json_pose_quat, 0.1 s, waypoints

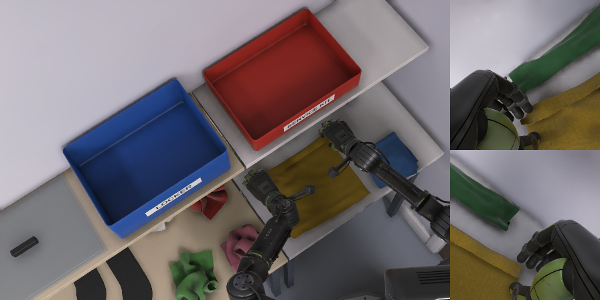R 623 -234 27, 31 -1 -95, 95 -1 31, 26, tips 15 26 124, 21 67 125, 4 67 125, -13 68 122, -27 70 109. L 623 24 25, 31 0 -95, -95 0 -31, 26, tips 15 -26 124, 21 -67 126, 4 -67 125, -12 -68 122, -27 -70 110. Base. Camera 50 321 1932, 36 -13 -92, -55 -83 -10
{"right": {"position": [0.623, -0.234, 0.027], "rotation": [0.114, 0.704, 0.693, 0.107], "gripper": 0.026, "thumb": [0.015, 0.026, 0.124], "index": [0.021, 0.067, 0.125], "middle": [0.004, 0.067, 0.125], "ring": [-0.013, 0.068, 0.122], "little": [-0.027, 0.070, 0.109]}, "left": {"position": [0.623, 0.024, 0.025], "rotation": [0.112, -0.697, 0.699, -0.112], "gripper": 0.026, "thumb": [0.015, -0.026, 0.124], "index": [0.021, -0.067, 0.126], "middle": [0.004, -0.067, 0.125], "ring": [-0.012, -0.068, 0.122], "little": [-0.027, -0.070, 0.110]}, "base": [0.000, 0.000, 0.000]}

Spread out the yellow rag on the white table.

{"right": {"position": [0.631, -0.235, 0.026], "rotation": [0.113, 0.704, 0.693, 0.105], "index": [0.021, 0.068, 0.125], "middle": [0.004, 0.068, 0.125], "ring": [-0.013, 0.067, 0.122]}, "left": {"position": [0.632, 0.024, 0.024], "rotation": [0.108, -0.698, 0.700, -0.109], "gripper": 0.025, "thumb": [0.015, -0.027, 0.124]}}
